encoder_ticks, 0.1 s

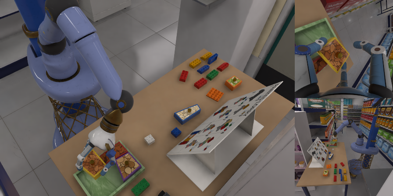R joints -11 36 0 100 121 -56 5, 583 -78 125, 21 -68 -70, -73 -59 35, 81, tips 0 -55 147, 31 18 145, -48 28 146. Torso joints 462. Base. Camera 946 -70 873, -53 33 -78, 52 85 0
1920,2463,2047,3187,3424,1414,2101,81,0,-55,147,31,18,145,-48,28,146,462,0,0,2048

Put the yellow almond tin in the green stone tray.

1935,2517,2038,3106,3478,1347,2114,66,0,-44,146,31,18,145,-36,13,145,462,0,0,2048
